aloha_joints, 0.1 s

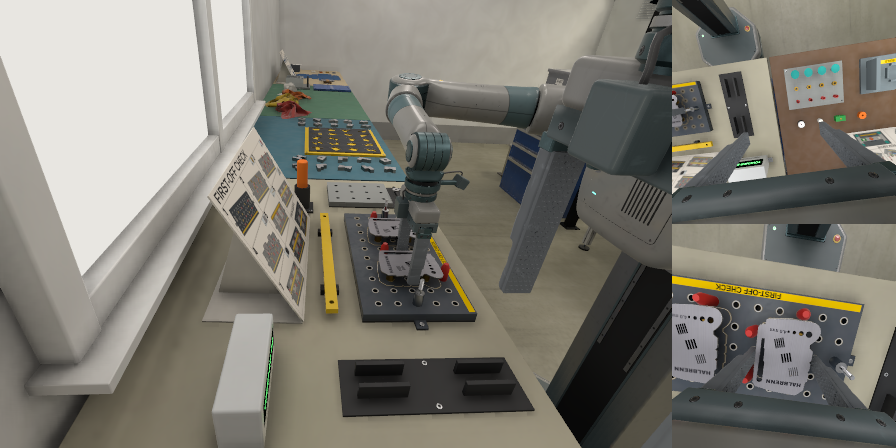R joints 91 24 -98 114 -92 83 -91, 514 -52 30, 0 0 -100, 0 100 0, 99. L joints 123 58 -101 92 108 -107 35, 570 431 313, 0 0 -100, 0 100 0, 128. Torso joints 687. Base. Camera 746 581 485, -9 -87 -49, -100 7 6
[2.152, 1.014, -1.759, 1.604, 1.887, -1.866, 0.609, 1.00, 1.590, 0.423, -1.713, 1.981, -1.609, 1.442, -1.580, 0.77, 0.687, 0.000, 0.000, 0.000]

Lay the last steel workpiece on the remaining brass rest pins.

[2.152, 1.014, -1.759, 1.603, 1.887, -1.866, 0.609, 1.00, 1.590, 0.422, -1.713, 1.979, -1.608, 1.443, -1.581, 0.87, 0.687, 0.000, 0.000, 0.000]
